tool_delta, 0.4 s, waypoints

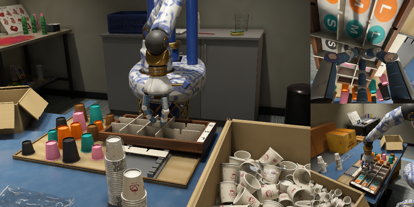R -5 449 1082, 0 100 -5, -59 -4 -81, 22, tips 0 -19 147, 17 10 147, -16 9 147. Base. Camera 546, -1 34 94, 100 4 0

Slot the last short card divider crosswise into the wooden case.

R497544494508503449501t500500500i500500500m499500500 B500500500
